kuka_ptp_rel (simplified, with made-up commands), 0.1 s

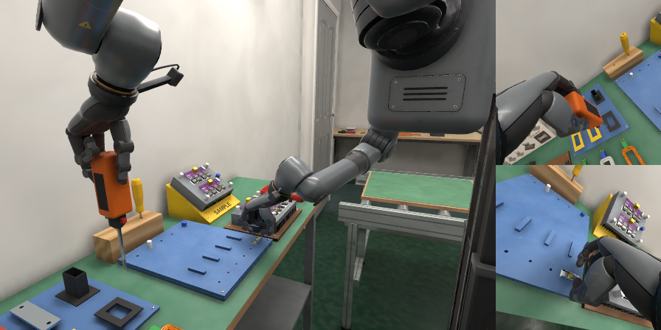R joints 15 24 -72 101 -15 -77 87, 420 10 24, 0 2 -100, 99 -11 0, 11, tips 17 27 108, 26 65 109, 6 44 74, -13 40 67. L joints 73 115 -90 115 -94 36 -152, 484 390 289, -3 -2 -100, -100 -9 3, 35, tips 15 -20 124, 26 -71 124, 6 -73 124, -14 -43 57. Torso joints 807. Base. Camera 38 665 414, 51 -82 -24, -85 -52 -2

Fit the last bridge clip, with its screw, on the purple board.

R: PTP_REL {A1 -0.13, A2 -0.14, A3 -0.15, A4 -0.81, A5 -0.27, A6 0.66, A7 0.32}
R: GRIP(11.4)
L: GRIP(20.0)
